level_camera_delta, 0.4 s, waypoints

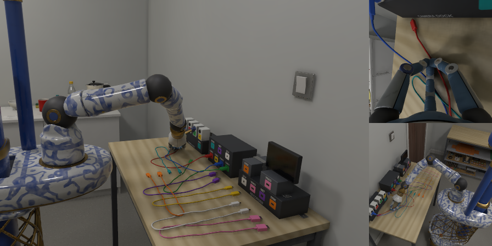R -18 532 1423, -2 71 70, 3 70 -71, 0, tips 0 -9 148, 6 0 147, -7 3 147. Base. Camera 547, 1 27 96, 100 -4 0

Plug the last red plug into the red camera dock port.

R494506462499500501500t500508497i491497496m506498497 B500500500
